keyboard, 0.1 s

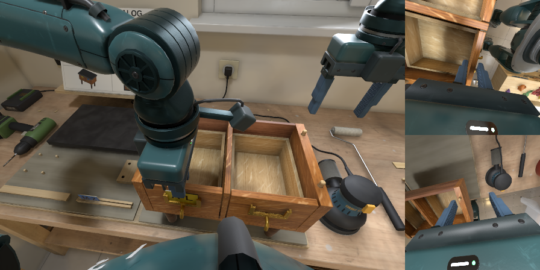R 253 214 285, 0 100 0, 99 0 -13, 74. L -36 275 164, 1 100 0, -14 0 -99, 22. Base. Head 8 45. Camera 540, 0 71 71, 100 0 0

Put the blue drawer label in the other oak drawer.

L> r5
